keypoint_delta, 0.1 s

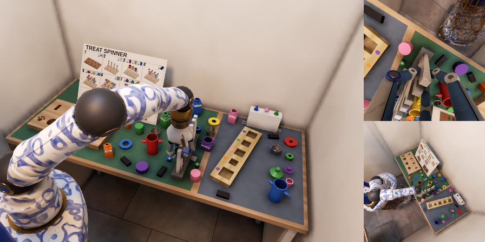R 24 728 654, 1 100 1, -95 1 31, 7, tips 0 -16 147, 5 7 144, -6 7 144. Base. Camera 838, 3 66 75, 100 -5 0

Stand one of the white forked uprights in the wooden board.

R499475500507500498493500503t500527483i483479483m518480483
